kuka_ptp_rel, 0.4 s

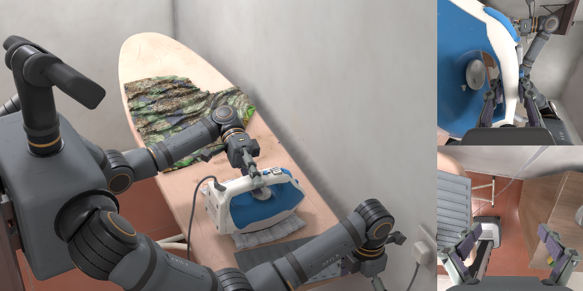R joints 43 14 69 11 -112 -6, 599 -327 68, 0 0 -100, 0 -100 0, 106. L joints 30 0 72 85 -102 12, 529 -3 156, -18 -97 -14, -1 -14 99, 25. Torso joints 722. Camera -171 -1077 1342, 37 67 -64, 87 -49 0

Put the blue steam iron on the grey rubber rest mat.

R: PTP_REL {A1 -0.03, A2 -0.02, A3 0.11, A4 -0.02, A5 -0.06, A6 0.03}
L: PTP_REL {A1 7.00, A2 -9.86, A3 -13.57, A4 -9.01, A5 1.55, A6 -5.89}
L: GRIP(0.0)
